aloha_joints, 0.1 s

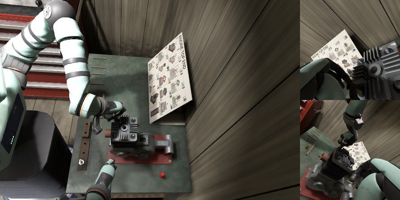R joints 70 80 -28 112 138 -78 5, 475 -184 1081, 7 20 -98, 36 91 21, 14, tips 14 20 91, 14 58 92, 6 36 62. L joints 148 39 -111 107 127 -96 150, 485 38 1049, 4 3 -100, -83 -55 -5, 3, tips 15 -27 89, 16 -49 90, 6 -37 60. Torso joints 179. Base. Camera 512 -331 1797, 12 51 -85, 99 -2 13
[2.589, 0.677, -1.942, 1.872, 2.212, -1.668, 2.623, 0.04, 0.015, -0.027, 0.089, 0.016, -0.049, 0.090, 0.006, -0.037, 0.060, 1.227, 1.394, -0.487, 1.953, 2.408, -1.370, 0.092, 0.18, 0.014, 0.020, 0.091, 0.014, 0.058, 0.092, 0.006, 0.036, 0.062, 0.179, 0.000, 0.000, 0.000]

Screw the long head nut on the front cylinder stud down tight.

[2.430, 0.887, -1.768, 2.035, 1.878, -1.497, 2.204, 0.00, 0.015, -0.035, 0.087, 0.017, -0.042, 0.087, 0.006, -0.037, 0.057, 1.222, 1.397, -0.484, 1.952, 2.411, -1.370, 0.087, 0.17, 0.014, 0.020, 0.091, 0.014, 0.058, 0.092, 0.006, 0.036, 0.062, 0.179, 0.000, 0.000, 0.000]
